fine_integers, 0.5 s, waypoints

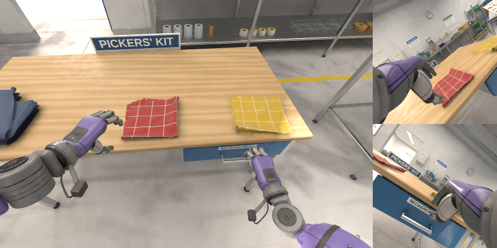R 387 -250 804, 65 2 -76, 76 2 65, 20, tips 16 33 122, 21 66 124, 4 70 124, -12 72 121. L 426 177 963, 46 -20 -86, -80 34 -50, 59, tips 15 -10 124, 21 -84 125, 4 -84 125, -13 -84 122. Base. Head -5 52. Camera 124 -6 1382, 61 -5 -79, -9 -100 0
38710,-25038,80382,17899,18339,6836,2029,1551,3277,12208,2075,6633,12418,431,6979,12445,-1240,7193,12129,42628,17681,96319,-15352,23236,-6268,5940,1506,-965,12424,2078,-8414,12517,406,-8396,12533,-1288,-8427,12204,0,0,0,-859,9078

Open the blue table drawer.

41801,-24113,71894,17580,17577,7256,3414,1472,2210,12427,2074,7128,12509,432,7118,12502,-1244,7231,12132,42645,17661,96293,-15354,23239,-6268,5972,1508,-944,12422,2075,-8431,12518,409,-8409,12535,-1284,-8364,12202,22,-15,0,-888,9065
